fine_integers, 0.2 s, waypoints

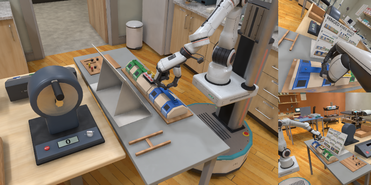R 560 151 125, 6 3 -100, 94 -35 5, 0, tips 24 51 155, 26 80 157, 9 64 89, -14 60 80, -31 59 73. Base. Camera 1107 1013 825, -34 -73 -59, -91 41 2
55953,15130,12513,25682,17847,1001,0,2445,5088,15527,2568,8019,15734,905,6395,8911,-1410,6024,7971,-3120,5934,7271,0,0,0

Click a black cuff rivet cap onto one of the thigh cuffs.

55147,18424,12349,25709,17988,1013,0,2551,5982,15125,2697,7218,15324,904,6322,8969,-1430,6061,7936,-3044,5858,7363,5,0,1
